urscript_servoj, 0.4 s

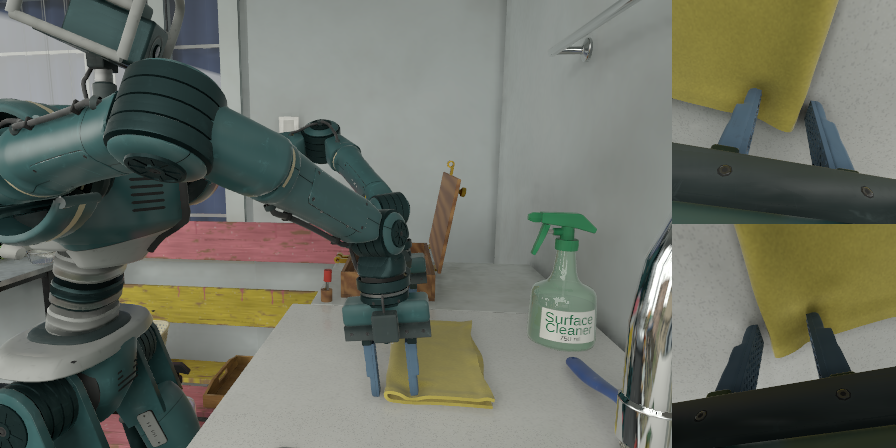R joints 102 28 -122 90 -85 61 -29, 518 -147 926, 12 -1 -99, 99 -2 12, 40. L joints 102 20 -122 85 -82 60 -30, 526 100 926, 12 0 -99, -99 3 -12, 40. Torso joints 437. Base. Camera 523 -733 1236, -14 98 -15, 99 14 0
servoj([1.7828, 0.4871, -2.1375, 1.5721, -1.4811, 1.0581, -0.5117]) # right
rq_move(163) # right
servoj([1.7736, 0.3514, -2.1344, 1.4836, -1.4317, 1.0499, -0.5233]) # left
rq_move(161) # left
set_torso([0.437])
set_base([0.000, 0.000, 0.0000])

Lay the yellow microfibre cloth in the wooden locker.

servoj([1.7700, 0.4757, -2.1324, 1.5372, -1.4678, 1.0641, -0.5369]) # right
rq_move(219) # right
servoj([1.7622, 0.3391, -2.1286, 1.4471, -1.4183, 1.0604, -0.5487]) # left
rq_move(218) # left
set_base([0.000, 0.000, 0.0001])
